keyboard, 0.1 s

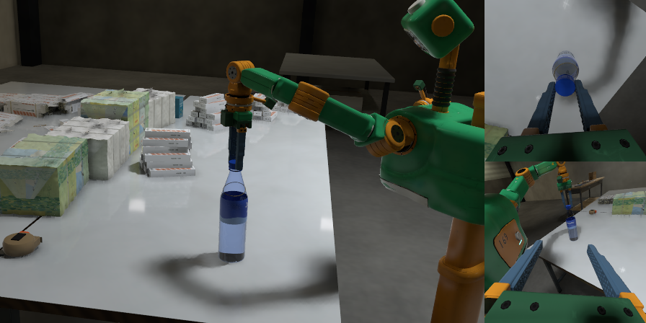R 456 354 1526, -82 21 -54, -48 28 83, 80. L 6 413 1267, 0 100 1, 41 1 -91, 33. Camera 681, 2 31 95, 100 -6 0

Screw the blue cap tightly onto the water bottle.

R> d1 L> d1 x33
